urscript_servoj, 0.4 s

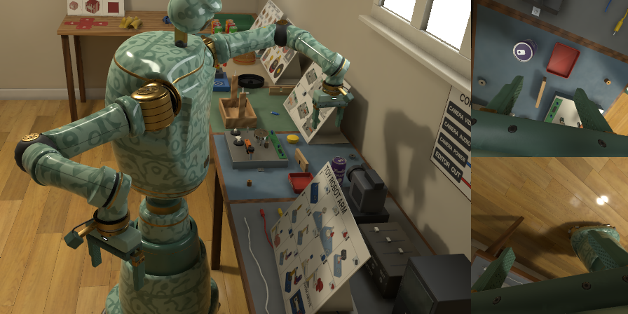R joints 107 132 -90 107 -137 123 -137, 127 -638 248, 1 1 -100, -94 35 0, 110. L joints 111 40 -107 92 131 -100 18, 519 221 259, 0 1 -100, -88 -47 0, 76. Torso joints 345. Base. Camera 494 -1350 982, -16 85 -50, 98 21 6
servoj([1.8682, 2.2968, -1.5724, 1.8755, -2.3879, 2.1539, -2.3916]) # right
rq_move(0) # right
servoj([1.9339, 0.6928, -1.8627, 1.6053, 2.2877, -1.7387, 0.3209]) # left
rq_move(78) # left
set_torso([0.345])
set_base([0.000, 0.000, 0.0000])

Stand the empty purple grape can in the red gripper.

servoj([1.8684, 2.2964, -1.5726, 1.8747, -2.3879, 2.1537, -2.3918]) # right
servoj([1.8016, 0.6427, -1.8448, 1.4428, 2.1877, -1.6668, 0.2017]) # left
